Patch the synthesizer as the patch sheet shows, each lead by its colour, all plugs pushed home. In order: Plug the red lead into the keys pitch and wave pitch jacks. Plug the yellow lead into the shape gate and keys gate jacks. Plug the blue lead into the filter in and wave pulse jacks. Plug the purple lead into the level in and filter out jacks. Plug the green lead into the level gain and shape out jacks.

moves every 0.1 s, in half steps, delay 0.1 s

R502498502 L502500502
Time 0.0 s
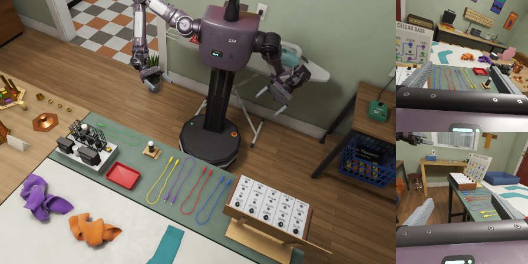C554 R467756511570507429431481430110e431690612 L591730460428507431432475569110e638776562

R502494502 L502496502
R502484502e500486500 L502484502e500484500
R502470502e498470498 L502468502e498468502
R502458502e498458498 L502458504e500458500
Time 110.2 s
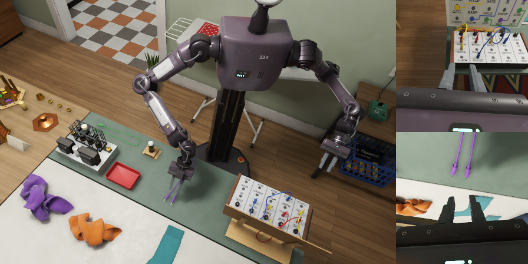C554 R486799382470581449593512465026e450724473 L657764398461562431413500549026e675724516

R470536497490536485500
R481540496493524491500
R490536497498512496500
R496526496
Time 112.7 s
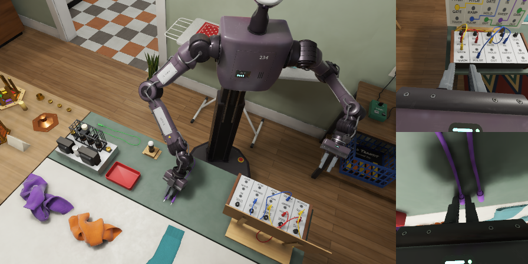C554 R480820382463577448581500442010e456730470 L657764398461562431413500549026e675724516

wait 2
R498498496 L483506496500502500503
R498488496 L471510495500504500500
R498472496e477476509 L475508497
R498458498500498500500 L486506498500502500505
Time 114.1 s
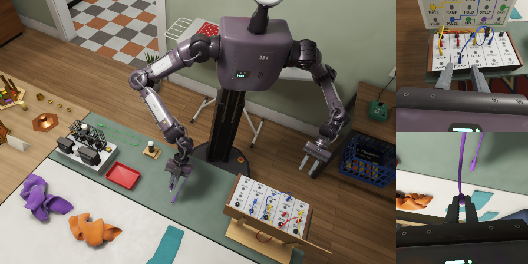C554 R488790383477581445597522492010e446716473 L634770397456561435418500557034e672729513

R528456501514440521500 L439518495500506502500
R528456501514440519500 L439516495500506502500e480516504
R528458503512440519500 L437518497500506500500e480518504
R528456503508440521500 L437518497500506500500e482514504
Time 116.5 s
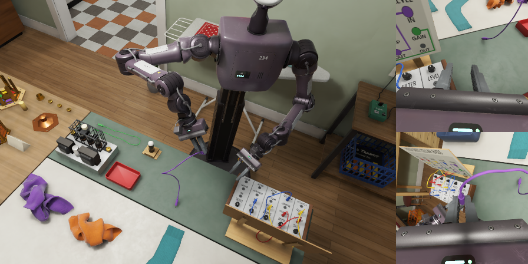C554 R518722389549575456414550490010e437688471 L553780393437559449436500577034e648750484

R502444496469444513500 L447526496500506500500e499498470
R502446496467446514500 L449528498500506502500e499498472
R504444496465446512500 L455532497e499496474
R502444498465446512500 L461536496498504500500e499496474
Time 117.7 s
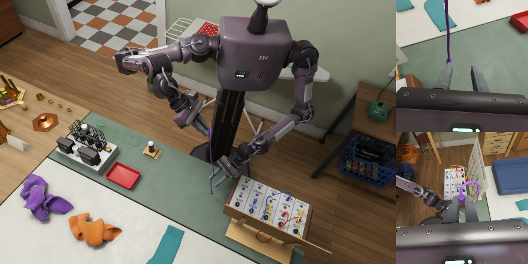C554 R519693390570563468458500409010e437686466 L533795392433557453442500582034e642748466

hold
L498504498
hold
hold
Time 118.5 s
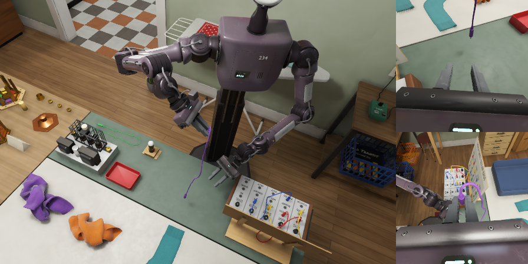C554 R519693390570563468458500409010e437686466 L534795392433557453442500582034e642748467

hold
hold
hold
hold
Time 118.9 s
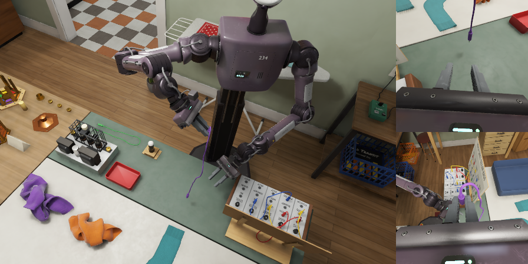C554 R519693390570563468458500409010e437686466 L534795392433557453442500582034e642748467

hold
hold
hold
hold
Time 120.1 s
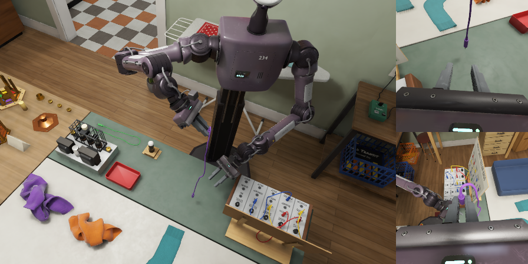C554 R519693390570563468458500409010e437686466 L534795392433557453442500582034e642748467

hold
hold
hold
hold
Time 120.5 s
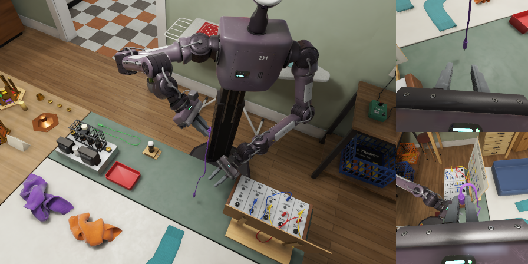C554 R519693390570563468458500409010e437686466 L534795392433557453442500582034e642748467

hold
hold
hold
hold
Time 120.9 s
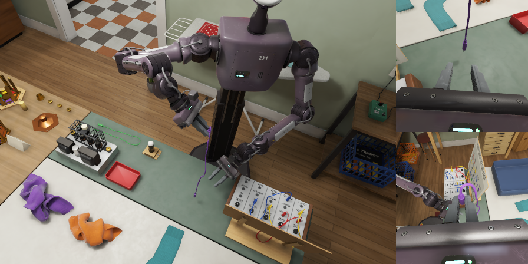C554 R519693390570563468458500409010e437686466 L534795392433557453442500582034e642748467

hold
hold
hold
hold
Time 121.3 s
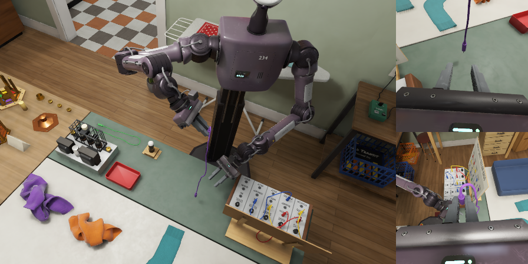C554 R519693390570563468458500409010e437686466 L534795392433557453442500582034e642748467

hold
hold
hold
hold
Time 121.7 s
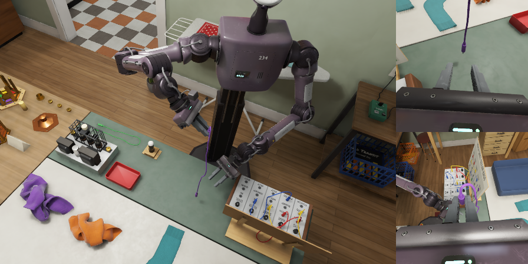C554 R519693390570563468458500409010e437686466 L534795392433557453442500582034e642748467

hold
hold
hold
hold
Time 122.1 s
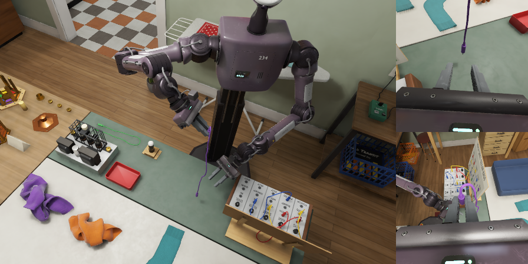C554 R519693390570563468458500409010e437686466 L534795392433557453442500582034e642748467

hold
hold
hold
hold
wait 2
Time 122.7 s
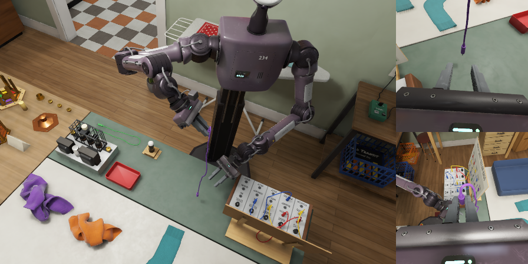C554 R519693390570563468458500409010e437686466 L534795392433557453442500582034e642748467

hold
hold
L489512491504500496500
L476524483505500491500
L459536472509500487500
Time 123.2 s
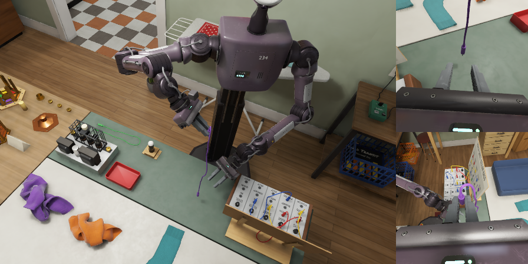C554 R520693390570563468458500409010e437686466 L531797391435560454442500582034e639748464

L448544467512500483500e439494454
L448538466510500485500e442486448
L454530469507500489500e447486460
L461520472503500494500
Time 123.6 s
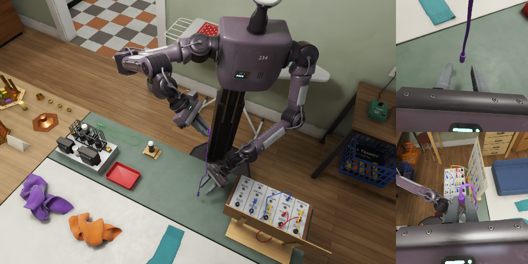C554 R519693390570563468458500409010e437686466 L521805384442570459442500582034e625746453

L467512477502500498500
L474508481
L482508486
L491506491
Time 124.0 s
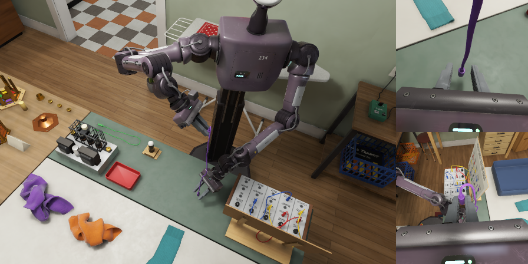C554 R519693390570563468458500409010e437686466 L515807380442571459442500582034e617744449

hold
hold
L498504498500500500466
hold
hold
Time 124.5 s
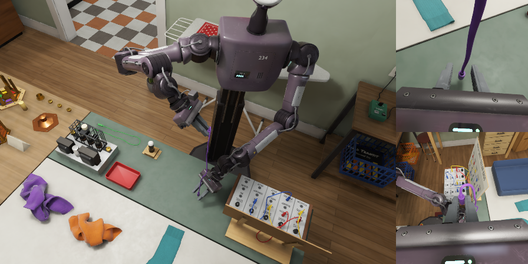C554 R519693390570563468458500409010e437686466 L515807380442571459442500582034e617744449

hold
hold
hold
hold
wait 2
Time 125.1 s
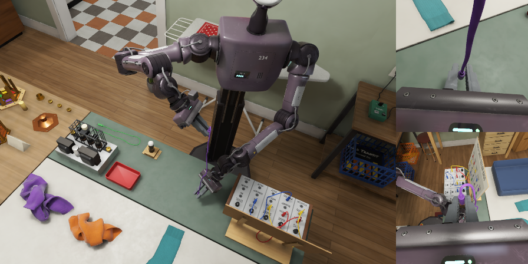C554 R519693390570563468458500409010e437686466 L515807380442571459442500582010e617744449

hold
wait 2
L498494496
L498480496
L498460496
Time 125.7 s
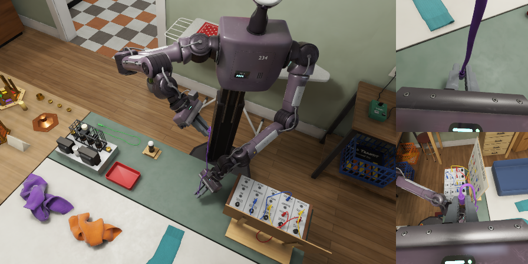C554 R519693390570563468458500409010e437686466 L515805380442571459442500582010e618744449

L498442496
L500430498e519502504
L504426498e517504506
L516422498502496500500
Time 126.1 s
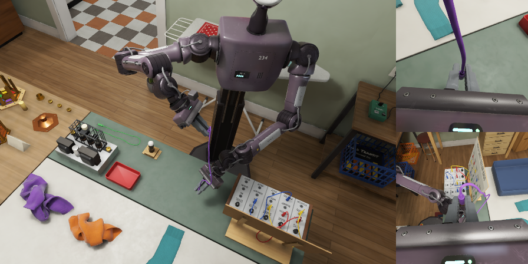C554 R519693390570563468458500409010e437686466 L515791380442571459442500582010e621744449

L532422498502492498500
L554424500502486498500
L573428502502482498500e542516532
L587436504502480498500e541518542
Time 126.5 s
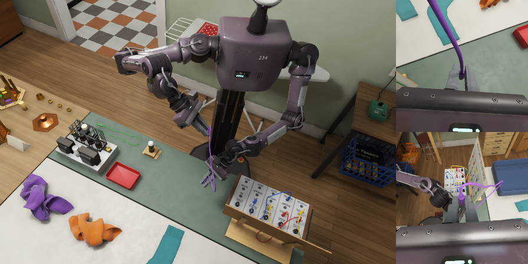C554 R519693390570563468458500409010e437686466 L525773380446571455436500577010e628745452

R498504496 L595446506502478498500e539518546
R503516494500504500500 L603462505502476498500e544516551
R513532491500508500500 L609478504502474498500e551514557
R527556489502514502500 L613492504500472498500e559508560
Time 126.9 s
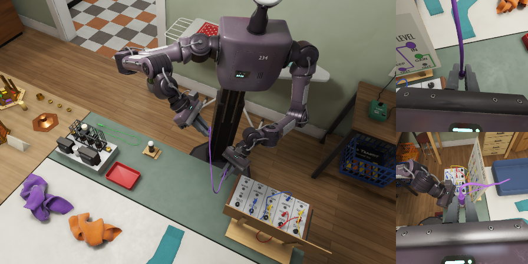C554 R521695390570563466456500410010e437686467 L547761383455572447424500565010e637748462

R541578487502518502500 L615502505500472498500e568502565
R551594484502522502500 L617504507500472500500e574494566
R553604484502526502500 L617504507500472500500e578486566
R554608482500528502500 L617504505498472500500e580476570
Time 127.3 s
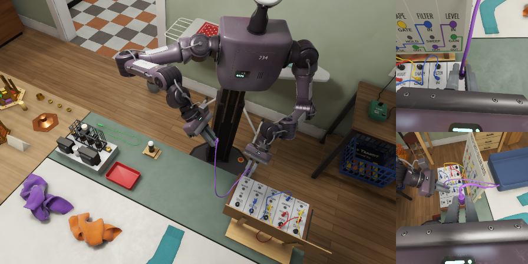C554 R531713388563565458444501417010e439692465 L574760385468572439412501547010e651747475

R555608484500528500500 L615508505498472500500e586464571
R553608484500528500500 L607520506496474500500e596446568
R553608486500526500500 L599534505496476500500e598432566
R555608486498526500500 L585548503496480502500e583428557
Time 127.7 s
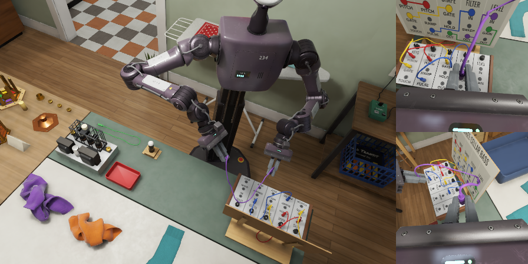C554 R543736385553566446428501430010e445707459 L599763388480571432404501528010e669738489

R555608484498528500500 L568556500496484500500
R555608484498528500500 L546548499498488500500
R555610486498526498500 L526534499500492500500
R553608486498526498500e554560494 L512518499
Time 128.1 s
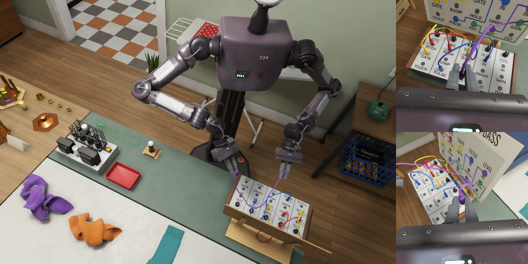C554 R557759383541565436416500446010e457724457 L612773389487569429402500517010e677730494

R549608487498526500500
R541602489496522500500
R531596493496516500500
R517580492498510500500
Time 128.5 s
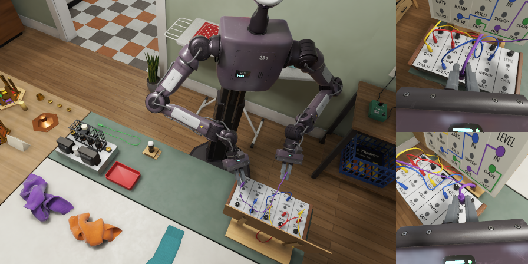C554 R567782382529564429407500462010e470733453 L614775389488569429401500517010e677730495

R507564493
R501546494
R498530496
hold
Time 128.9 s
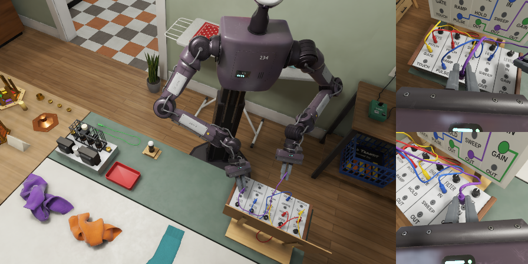C554 R569794381527564428406500465010e474736452 L613774389488569429401500517010e677730495

R498506496
hold
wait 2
R498508496
R498512498
